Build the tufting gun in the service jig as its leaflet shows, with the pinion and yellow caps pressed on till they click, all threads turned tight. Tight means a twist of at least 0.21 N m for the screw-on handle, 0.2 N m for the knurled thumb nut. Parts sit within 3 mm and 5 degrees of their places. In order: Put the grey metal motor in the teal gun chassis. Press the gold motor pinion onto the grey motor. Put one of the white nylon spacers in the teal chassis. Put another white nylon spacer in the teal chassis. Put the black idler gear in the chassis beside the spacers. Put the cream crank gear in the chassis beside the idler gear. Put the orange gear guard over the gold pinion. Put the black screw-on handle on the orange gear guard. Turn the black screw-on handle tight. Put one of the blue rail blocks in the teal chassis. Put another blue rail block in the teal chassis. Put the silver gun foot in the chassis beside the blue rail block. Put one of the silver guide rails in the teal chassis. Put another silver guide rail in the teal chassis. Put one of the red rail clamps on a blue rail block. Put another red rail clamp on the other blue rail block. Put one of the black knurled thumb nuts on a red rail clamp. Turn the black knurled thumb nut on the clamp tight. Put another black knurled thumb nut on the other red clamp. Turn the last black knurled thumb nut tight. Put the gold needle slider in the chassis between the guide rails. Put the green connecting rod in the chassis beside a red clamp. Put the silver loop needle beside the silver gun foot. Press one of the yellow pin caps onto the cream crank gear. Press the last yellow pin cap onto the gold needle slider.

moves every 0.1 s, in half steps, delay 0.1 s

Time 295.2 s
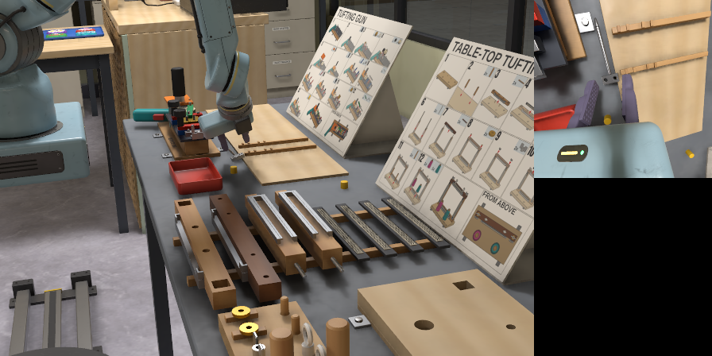C520 R488609612509583555594474524036e464488574

hold
hold
R497520499499496503500
R497536499499492503500
R497526499499494503500
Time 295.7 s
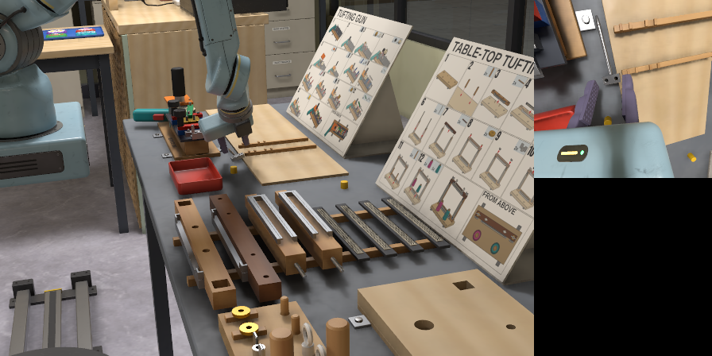C520 R488612612507583555594476526036e465489574

R497508499
hold
hold
hold
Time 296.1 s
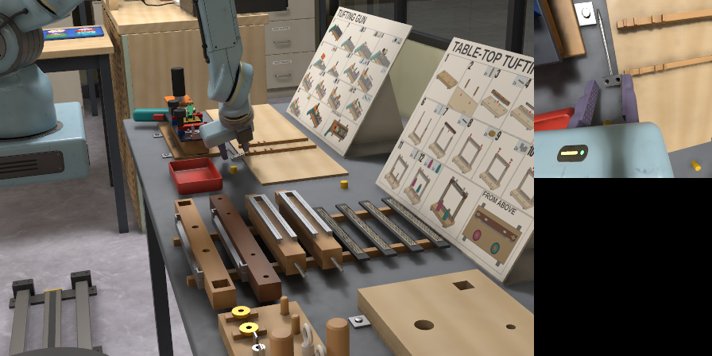C520 R488614612505583555593476527036e467492574

R500502500
R500504500
R500506500
hold
R500502500
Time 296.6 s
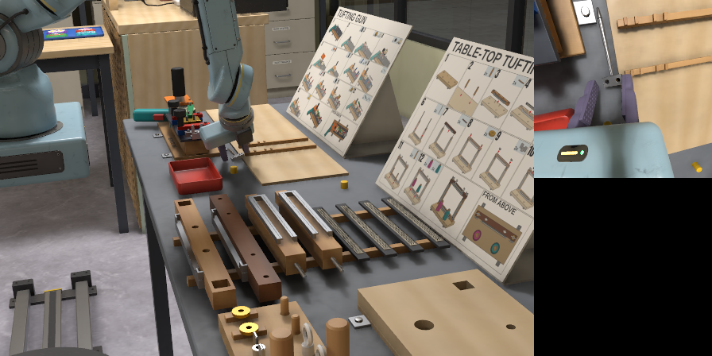C520 R488615612505583555593476527036e467493574

R500502500
hold
hold
R497500499500500500484
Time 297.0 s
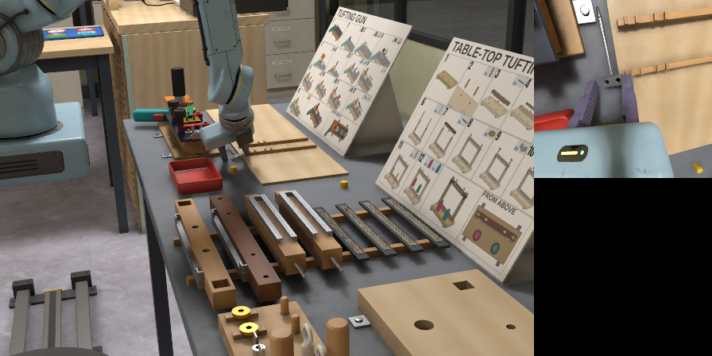C520 R488615612505583555593476527036e468493574

R496500498
R496500498
hold
hold
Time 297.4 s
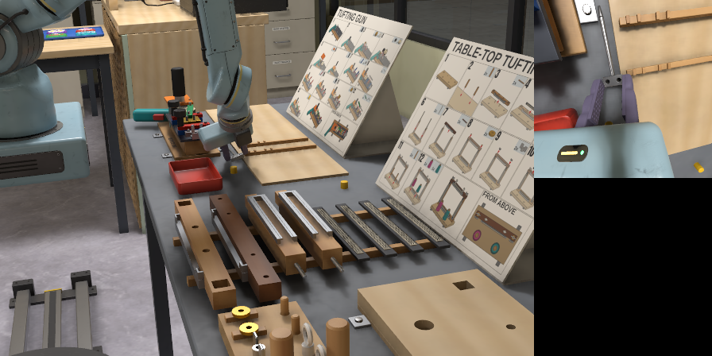C520 R487615612505583555593476527027e468493574

hold
R500476500500500500490
R500444500
R498410501500498500500
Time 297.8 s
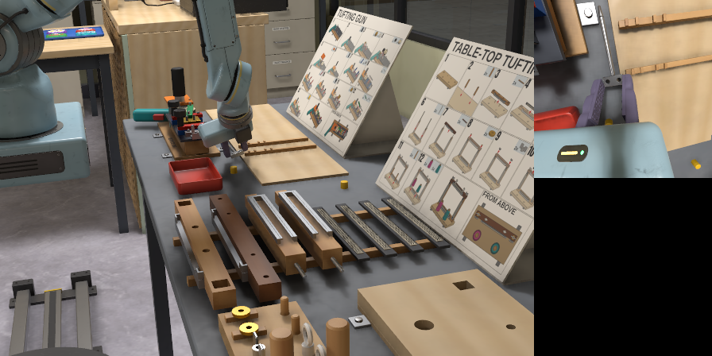C520 R487612612505583555593476527027e466492574

R498390504500494500500
R491394508501476502500e432424553
R483412514499454503500e450448568
R477440520497438507500e473476557
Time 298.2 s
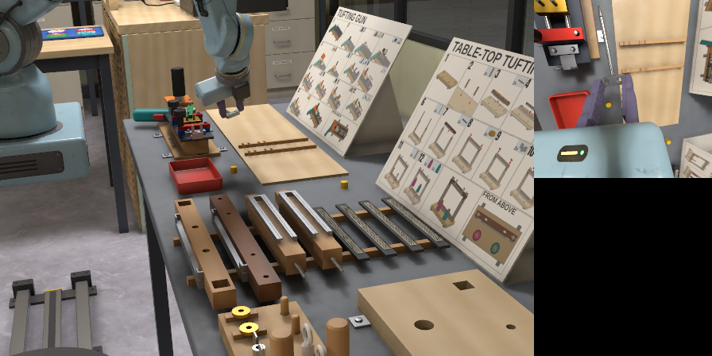C520 R486592612501583555591476534027e453475582

R471468522497426507500e498500540
R473490521496418505500e514514531
R473500521495416506500
R473502521493418505500
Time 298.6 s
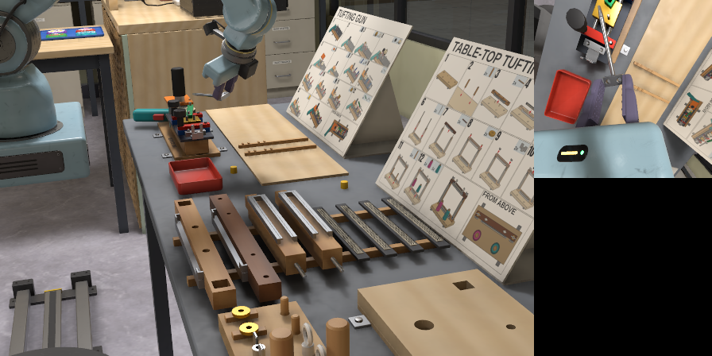C520 R480583617466584543555481581027e450473592

R475502520495418503500
R475502520495416503500
R478502517492416503500
R478502517491418501500
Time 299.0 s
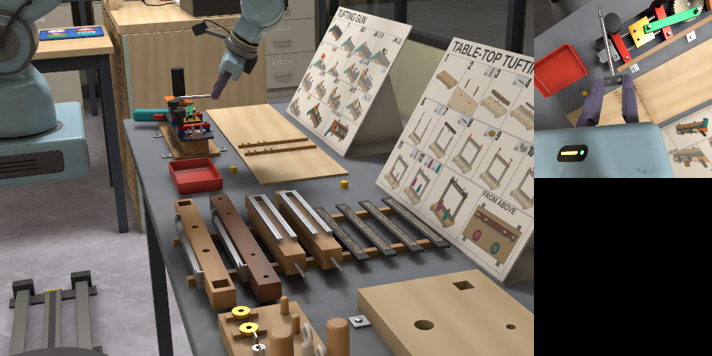C520 R475584621447584511497486599027e453476600

R481502518493418500500
R481502518494418499500
R484500518493418497500
R485500520494418495500
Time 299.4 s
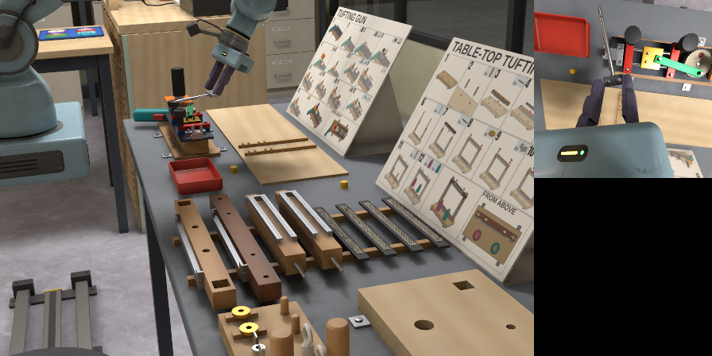C520 R470584624452584474440490580027e451477611

R487500521494418495500
R487500521495418496500
R487500521495418496500
R489506522495420493500
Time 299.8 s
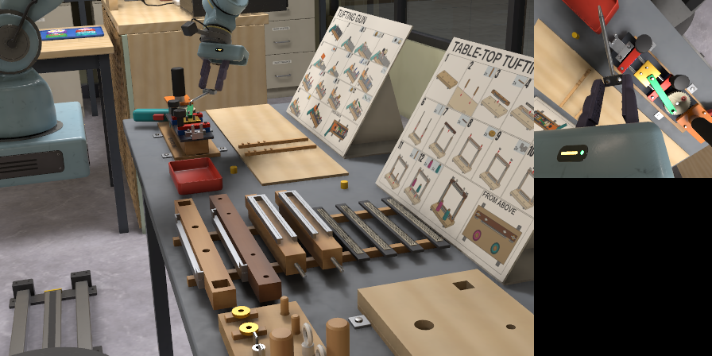C520 R468584629480583448405495530027e444475622

R490514524497422492500
R492532520499438496500
R493548514501460497500
R497546507501482497500
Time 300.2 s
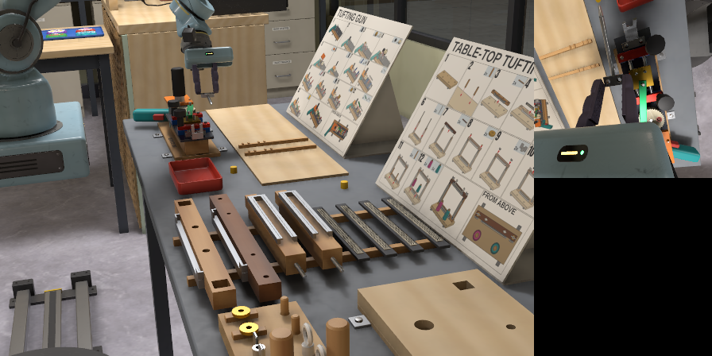C520 R466589633511583445402499479027e436474630

R499530503
R500514500
R502506499500500500500
hold
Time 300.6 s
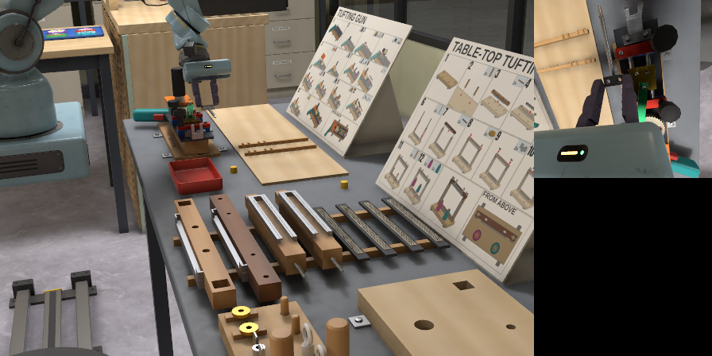C520 R466595634514583446403500474027e437478634

hold
R500498500
hold
hold
R482504495
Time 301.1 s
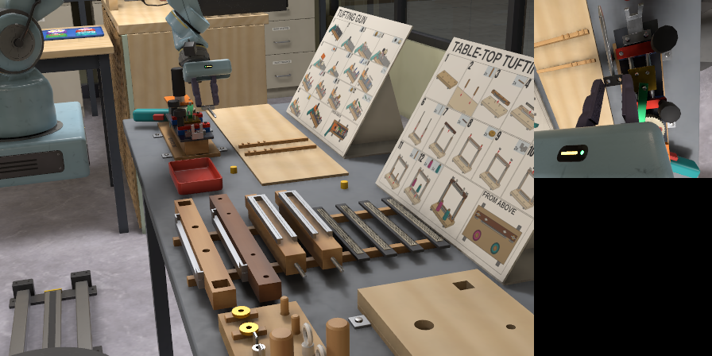C520 R466595634514583445403500474027e437478634

R462506490500502500500
R453508488
R459508489
R474504494
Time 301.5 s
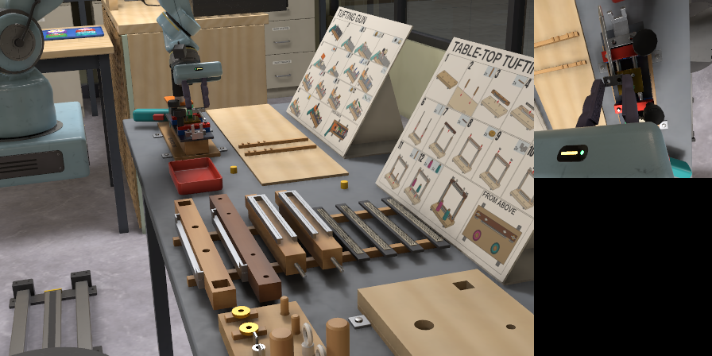C520 R459596632514583445403500475027e435477635

R491500497501502502500
hold
hold
hold
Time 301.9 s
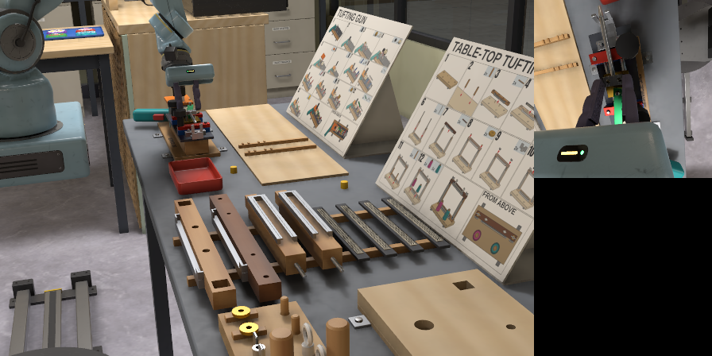C520 R456596631513583446403499475027e435477635

R500506500
R500510500
R500512500
R500512500
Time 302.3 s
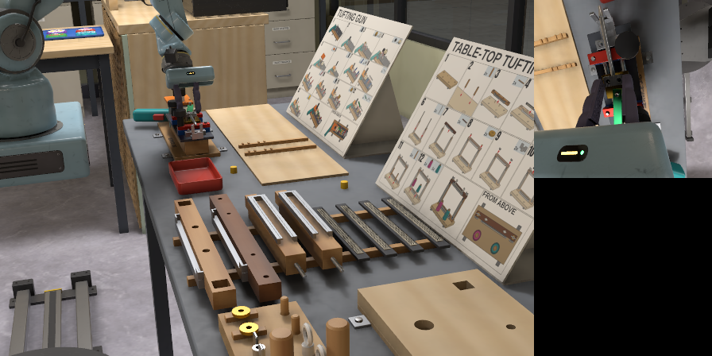C520 R456598631513583445403499475027e435478636

R501512502
R501510502
R500506500
hold
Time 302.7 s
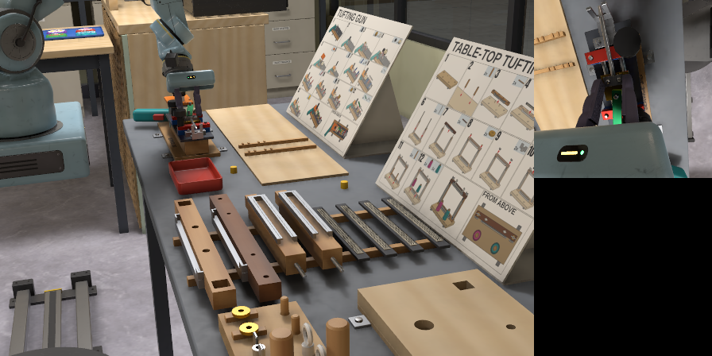C520 R456600631513583445403500476027e436479637

hold
R500500500500500500500
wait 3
R500500500500500500510
R500500500500500500505
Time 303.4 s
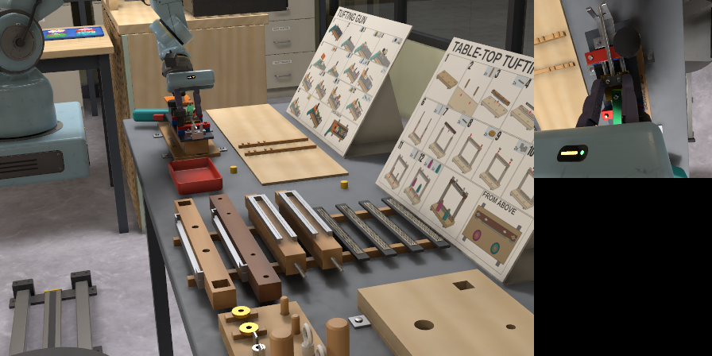C520 R456600631514583446403500476027e436479638

hold
hold
R500496500
R500476500
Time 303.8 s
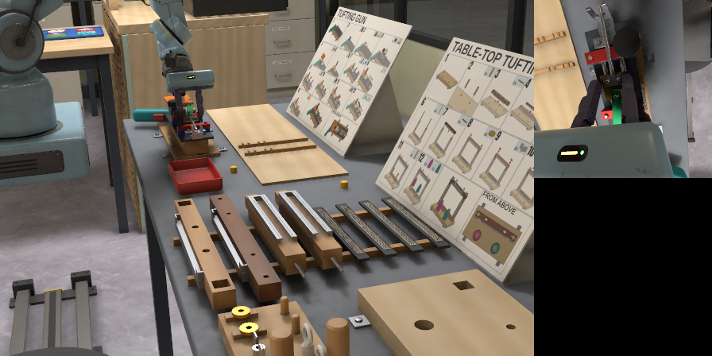C520 R456600631514583446403500476032e436479638

R503456493500504500490
R514452474503522501500
R529462454506542501500
R544480434508562502500
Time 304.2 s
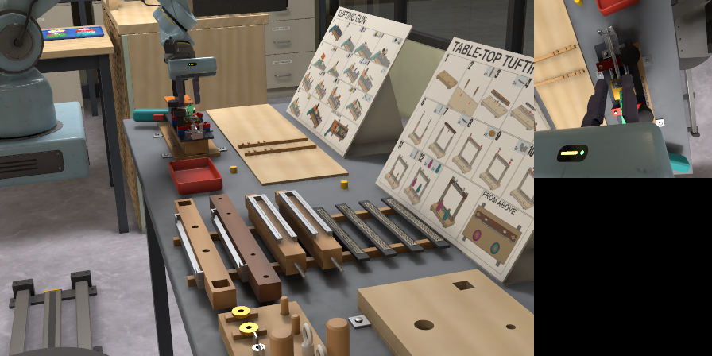C520 R458591627507584446401500487022e434474631

R552494423510574500500
R556502418511578498500
R556502418509580496500
R557502420508580494500
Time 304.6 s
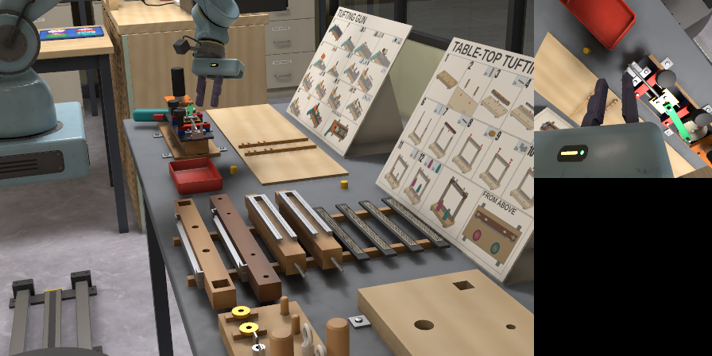C520 R468590613483587453406500534022e444473615

R556514423508576494500
R547546434507564493500
R537574451505550494500
R522580473502530496500
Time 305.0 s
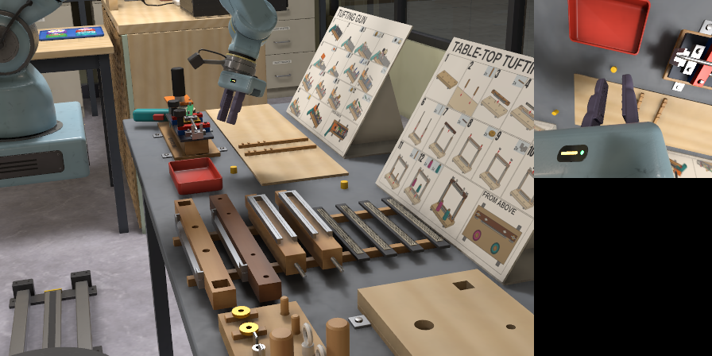C520 R480596596465591476442500582022e455478600

R508564490
R500542500
R500524500
R500512500500500500500
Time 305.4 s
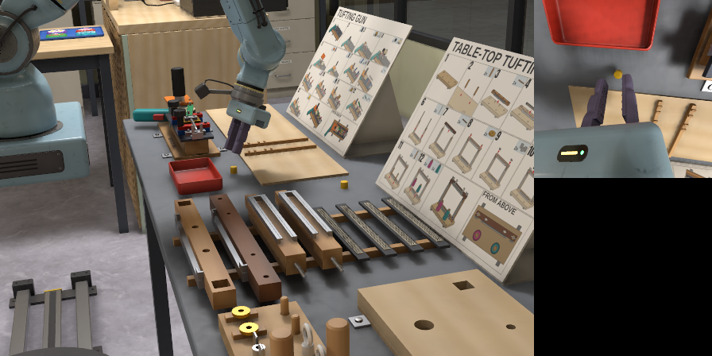C520 R482609594464591479449500586022e464489598

hold
hold
hold
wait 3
R502516499
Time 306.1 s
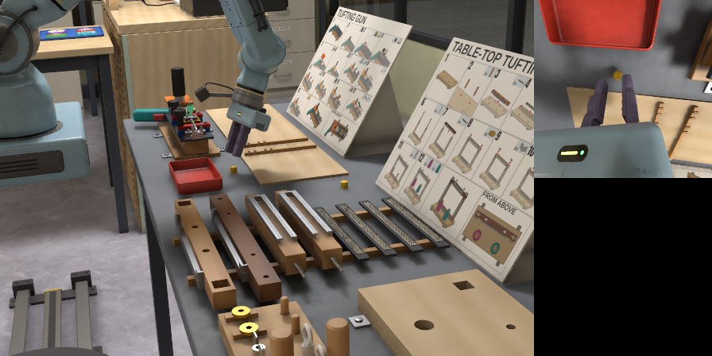C520 R482610594464591479449500586022e465490598

R501532497
R501538497
R502532499500500500486
R502520499
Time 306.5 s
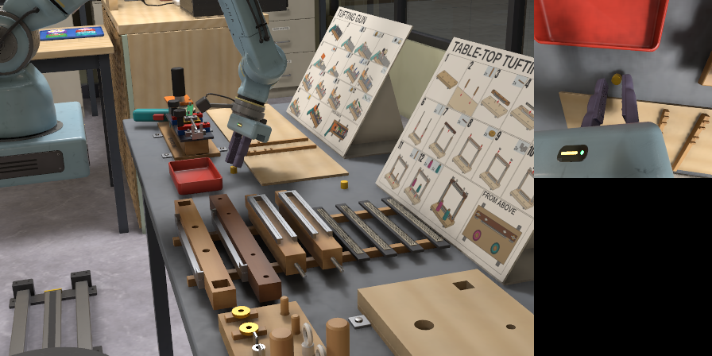C520 R482616593464591479449500586022e467494598

R502508496
hold
hold
hold
